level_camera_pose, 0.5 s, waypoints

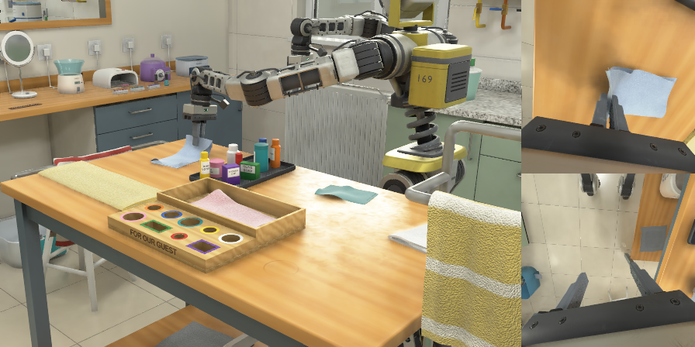R 138 370 2080, 0 100 0, -42 -1 -91, 75. L -198 511 1902, -9 99 -12, -61 -15 -78, 6. Base. Camera 553, 0 31 95, 100 -1 0
R535592770500600500458499409075 L450628726491599488439485422006 B500500500

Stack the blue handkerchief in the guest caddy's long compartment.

R535593770 L435594703500600500438500421007
